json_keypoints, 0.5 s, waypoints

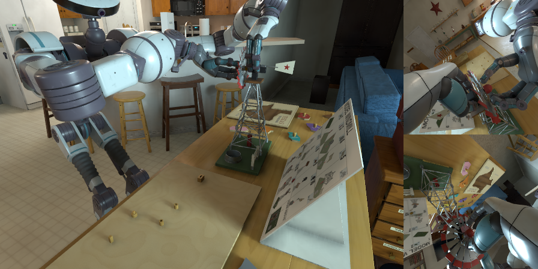R 659 249 328, 97 23 2, -17 77 -61, 35, tips 21 30 153, 34 85 155, 9 86 155. L 724 261 339, 2 -6 -100, -21 97 -7, 21, tips 22 -36 153, 30 -77 155, 5 -77 154. Camera 1108 -537 491, -56 71 -44, 79 61 -2
{"right": {"points": [542.1, 222.0, 326.5, 663.7, 227.8, 345.3, 654.3, 270.7, 311.6], "thumb": [20.9, 30.0, 153.0], "index": [33.9, 85.2, 154.9], "middle": [8.5, 86.3, 154.5]}, "left": {"points": [721.9, 268.1, 458.7, 719.9, 280.5, 337.6, 728.6, 240.7, 340.3], "thumb": [22.2, -36.0, 153.1], "index": [30.1, -77.0, 154.6], "middle": [5.5, -77.5, 154.5]}}

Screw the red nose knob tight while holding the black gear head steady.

{"right": {"points": [541.5, 222.9, 329.2, 658.3, 251.3, 356.5, 658.9, 247.3, 300.9], "thumb": [20.9, 30.2, 153.0], "index": [34.0, 85.4, 154.9]}, "left": {"points": [721.4, 268.5, 458.5, 721.1, 273.7, 337.9, 726.7, 247.9, 339.6], "thumb": [24.2, -52.1, 148.9], "index": [29.7, -67.2, 151.5], "middle": [5.8, -72.0, 152.4]}}
